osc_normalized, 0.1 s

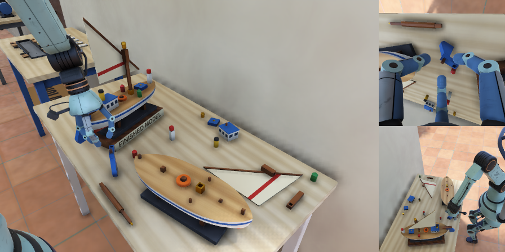R 292 242 139, 4 -30 -95, 50 83 -24, 44, tips 0 -30 146, 26 15 147, -26 15 146. Base. Camera 97 -416 614, 53 63 -57, 76 -65 -1

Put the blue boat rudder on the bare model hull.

[0.024, 0.002, -0.010, 0.089, -0.008, -0.146, 0.38, 0.000, 0.000, 0.000, 0.000, 0.000, 0.000, 0.000, 0.000, 0.000, 0.000, 0.000, 0.000]
